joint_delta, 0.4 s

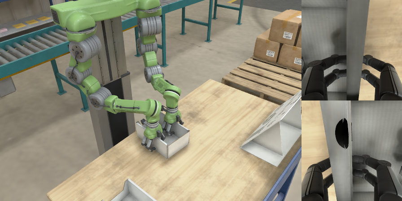R joints -21 -28 55 75 134 129 64, 396 -77 826, 0 0 -100, -1 100 0, 8, tips 19 -15 131, 18 8 131, -18 8 130, -18 -15 131. L joints -23 -27 51 81 131 132 65, 385 69 830, 0 0 -100, -1 100 0, 8, tips 19 11 127, 18 -13 128, -18 -13 128, -18 11 127. Torso joints 741. Base. Camera 1193 -727 1839, -64 52 -57, 66 75 -5

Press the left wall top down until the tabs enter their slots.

R491495482510514482521530t500485501i500518500m500517501r500484499 L494517472493520470525529t500518504i500486502m500486502r500518502 B500500500
